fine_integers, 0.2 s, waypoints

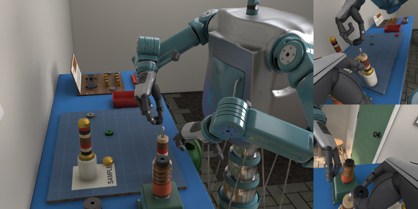R 438 121 231, -25 34 -91, 81 59 0, 16, tips 15 25 124, 16 67 125, 6 45 63. L 366 261 187, -34 -25 -91, -59 81 0, 96, tips 15 11 123, 23 -105 124, 6 -97 126. Base. Camera 784 953 696, -35 -84 -42, -93 38 1
43794,12123,23122,-12399,-24390,-2727,1551,1541,2507,12410,1571,6652,12512,642,4465,6275,36552,26136,18712,8456,-25884,1872,9600,1494,1070,12349,2325,-10519,12449,626,-9674,12623,0,0,0

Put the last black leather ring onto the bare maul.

43798,12121,23127,-12400,-24391,-2727,0,1645,4058,12021,1763,5143,12094,642,4415,6338,36553,26137,18714,8456,-25884,1872,9600,1495,1187,12313,2354,-10600,12450,614,-10631,12502,4,0,0
